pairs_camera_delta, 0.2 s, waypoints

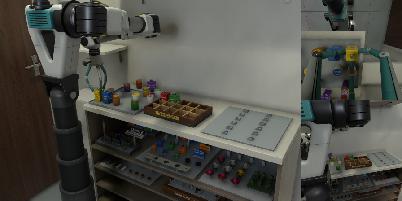R -297 -64 1674, 5 93 35, -42 -30 86, 56, tips 0 -34 199, 29 17 200, -30 17 200. Base. Camera 604, -4 -93 -36

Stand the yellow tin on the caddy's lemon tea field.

position x=+0 y=+5 z=+2 rotation rx=+0.1 ry=-0.1 rz=+0.0 grip=-8 thumb thumb_x=+0 thumb_y=+1 thumb_z=+0 index index_x=-2 index_y=-1 index_z=+0 middle middle_x=+2 middle_y=-1 middle_z=+0 | base forward=+0 left=+0 turn_left=+0.0
